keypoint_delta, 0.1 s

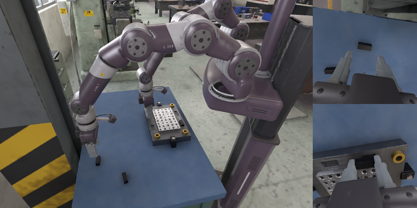R -27 582 743, 10 99 3, -23 0 97, 39. L -240 559 478, 0 100 0, -16 0 99, 52. Base. Camera 649, 1 58 82, 100 -2 0

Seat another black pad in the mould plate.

R500499506500501510506500492 L500500500 B500500500
